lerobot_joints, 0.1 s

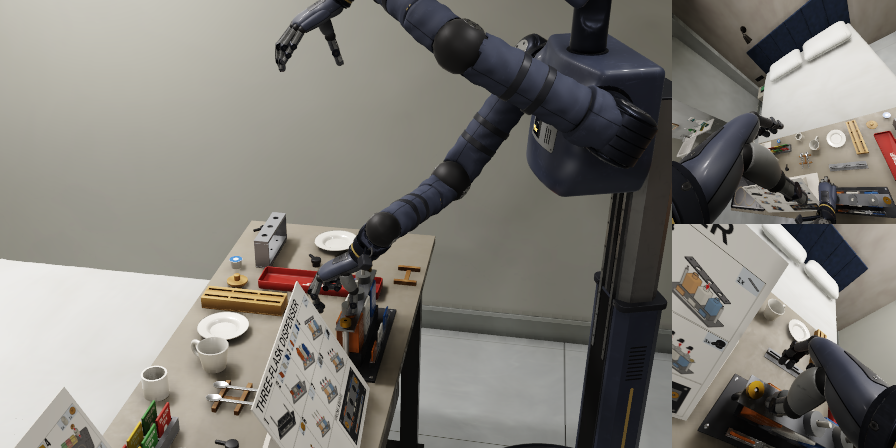R joints 33 1 -53 75 -8 -82 72, 565 -2 151, 0 0 -100, 94 -34 0, 53, tips 17 10 125, 24 78 125, 6 78 125, -10 41 66, -21 40 59. L joints 119 -6 -84 55 -101 91 -119, 590 -107 676, 0 0 -100, -100 0 0, 96, tips 15 12 123, 21 -106 124, 4 -106 125, -13 -107 122, -28 -104 102. Torso joints 891. Base. Camera 755 1642 1183, -11 -89 -45, -99 13 -2
{"right_j1.pos": 32.7, "right_j2.pos": 1.3, "right_j3.pos": -53.5, "right_j4.pos": 75.1, "right_j5.pos": -8.3, "right_j6.pos": -82.4, "right_j7.pos": 71.8, "right_grip.pos": 55, "right_thumb_x.pos": 16.9, "right_thumb_y.pos": 10.1, "right_thumb_z.pos": 124.7, "right_index_x.pos": 23.6, "right_index_y.pos": 77.7, "right_index_z.pos": 125.0, "right_middle_x.pos": 6.3, "right_middle_y.pos": 78.2, "right_middle_z.pos": 125.0, "right_ring_x.pos": -9.8, "right_ring_y.pos": 40.7, "right_ring_z.pos": 66.2, "right_little_x.pos": -21.5, "right_little_y.pos": 39.5, "right_little_z.pos": 59.3, "left_j1.pos": 118.7, "left_j2.pos": -6.5, "left_j3.pos": -83.9, "left_j4.pos": 55.3, "left_j5.pos": -100.8, "left_j6.pos": 91.1, "left_j7.pos": -118.7, "left_grip.pos": 100, "left_thumb_x.pos": 15.0, "left_thumb_y.pos": 12.0, "left_thumb_z.pos": 123.1, "left_index_x.pos": 21.1, "left_index_y.pos": -105.7, "left_index_z.pos": 124.2, "left_middle_x.pos": 4.0, "left_middle_y.pos": -106.2, "left_middle_z.pos": 125.3, "left_ring_x.pos": -12.6, "left_ring_y.pos": -106.9, "left_ring_z.pos": 121.5, "left_little_x.pos": -28.2, "left_little_y.pos": -104.4, "left_little_z.pos": 102.2, "t1.pos": 890.5, "forward.pos": 0.0, "left.pos": 0.0, "turn_left.pos": 0.0}

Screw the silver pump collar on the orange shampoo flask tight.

{"right_j1.pos": 33.1, "right_j2.pos": 2.9, "right_j3.pos": -52.3, "right_j4.pos": 74.9, "right_j5.pos": -7.3, "right_j6.pos": -80.9, "right_j7.pos": 70.5, "right_grip.pos": 47, "right_thumb_x.pos": 15.1, "right_thumb_y.pos": 18.7, "right_thumb_z.pos": 123.6, "right_index_x.pos": 23.6, "right_index_y.pos": 77.9, "right_index_z.pos": 125.0, "right_middle_x.pos": 6.3, "right_middle_y.pos": 78.3, "right_middle_z.pos": 124.9, "right_ring_x.pos": -9.8, "right_ring_y.pos": 40.7, "right_ring_z.pos": 66.4, "right_little_x.pos": -21.3, "right_little_y.pos": 39.5, "right_little_z.pos": 59.0, "left_j1.pos": 118.8, "left_j2.pos": -6.8, "left_j3.pos": -83.9, "left_j4.pos": 55.0, "left_j5.pos": -100.8, "left_j6.pos": 91.2, "left_j7.pos": -118.7, "left_grip.pos": 100, "left_thumb_x.pos": 15.0, "left_thumb_y.pos": 12.0, "left_thumb_z.pos": 123.1, "left_index_x.pos": 21.1, "left_index_y.pos": -105.7, "left_index_z.pos": 124.2, "left_middle_x.pos": 4.0, "left_middle_y.pos": -106.2, "left_middle_z.pos": 125.3, "left_ring_x.pos": -12.6, "left_ring_y.pos": -106.9, "left_ring_z.pos": 121.5, "left_little_x.pos": -28.2, "left_little_y.pos": -104.4, "left_little_z.pos": 102.2, "t1.pos": 890.5, "forward.pos": 0.0, "left.pos": 0.0, "turn_left.pos": 0.0}
